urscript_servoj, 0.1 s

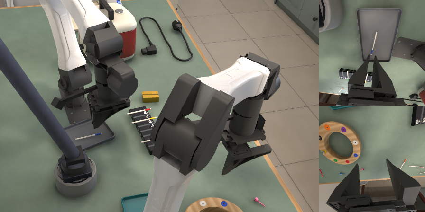R joints 31 16 88 76 91 32, 311 -124 113, 0 -1 -100, 1 100 -1, 75. L joints 71 -21 137 63 93 72, 83 136 53, 6 -1 -100, -2 100 -1, 14. Camera -84 -632 809, 31 68 -66, 93 -36 7
servoj([0.5416, 0.2809, 1.5376, 1.3338, 1.5798, 0.5545]) # right
rq_move(0) # right
servoj([1.2360, -0.3752, 2.3895, 1.1022, 1.6257, 1.2505]) # left
rq_move(207) # left

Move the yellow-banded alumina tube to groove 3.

servoj([1.0347, -0.3172, 2.3310, 1.0957, 1.6250, 1.0516]) # left
